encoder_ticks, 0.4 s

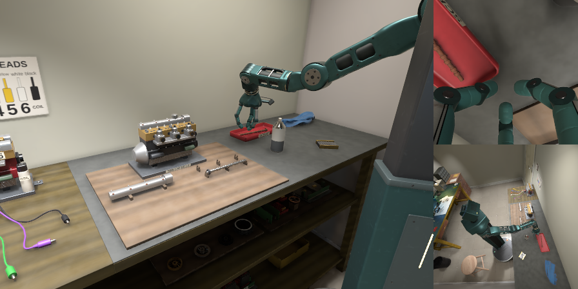R joints -66 50 43 -35 -82 -99, 367 509 83, -3 10 -99, -98 21 6, 24, tips 0 -20 152, 18 10 152, -18 10 152. Torso joints 779. Base. Camera -764 359 443, 90 23 -37, 25 -97 2
1300,2621,2541,1647,1117,926,24,0,-20,152,18,10,152,-18,10,152,779,0,0,2048

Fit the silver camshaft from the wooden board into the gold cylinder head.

1246,2631,2542,1725,938,1221,25,0,-20,152,18,11,152,-18,10,152,779,0,0,2048
